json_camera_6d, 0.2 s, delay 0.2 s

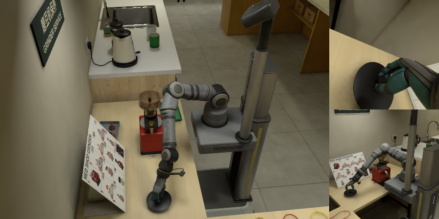R -25 417 1433, 1 78 62, -58 51 -64, 18, tips 13 24 105, 20 54 106, 5 56 105. Base. Camera 1252, -1 -78 -62
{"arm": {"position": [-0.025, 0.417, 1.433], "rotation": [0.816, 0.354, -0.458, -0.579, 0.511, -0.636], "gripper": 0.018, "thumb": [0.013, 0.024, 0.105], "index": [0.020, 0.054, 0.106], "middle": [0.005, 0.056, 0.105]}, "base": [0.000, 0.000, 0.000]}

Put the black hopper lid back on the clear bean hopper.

{"arm": {"position": [-0.028, 0.340, 1.375], "rotation": [0.815, 0.354, -0.459, -0.579, 0.511, -0.636], "gripper": 0.003, "thumb": [0.014, 0.035, 0.102], "index": [0.019, 0.047, 0.103], "middle": [0.005, 0.051, 0.103]}, "base": [0.000, 0.000, 0.000]}
